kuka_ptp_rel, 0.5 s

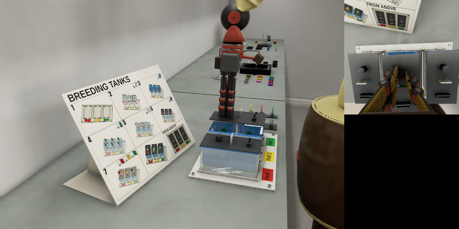R joints -7 -7 40 113 5 33 4, 433 61 150, 3 4 -100, -1 -100 -5, 17. Torso joints 277. Base. Camera 315 1013 479, 28 -90 -34, -95 -30 -1

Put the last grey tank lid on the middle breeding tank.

PTP_REL {A1 0.30, A2 0.19, A3 0.08, A4 -0.13, A5 0.03, A6 -0.13, A7 -0.33}
GRIP(9.5)
